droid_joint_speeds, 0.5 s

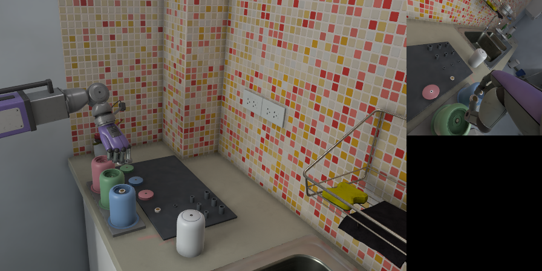R joints 14 95 76 -30 -89 79, 600 -222 171, 1 12 -99, -6 -99 -12, 0, tips 18 33 104, 18 62 104, 7 32 73, -8 28 67, -17 31 59. Torso joints 656. Base. Camera -36 -1105 746, 70 59 -40, 66 -75 5

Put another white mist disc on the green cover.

[-0.10, -0.12, -0.024, -0.01, 0.03, 0.16, 1.00, 0.000, 0.000, 0.000, 0.000, 0.000, 0.000, 0.000, 0.000, 0.000, 0.000, 0.000, 0.000, 0.000, 0.000, 0.000, 0.000, 0.000, 0.000, 0.000]
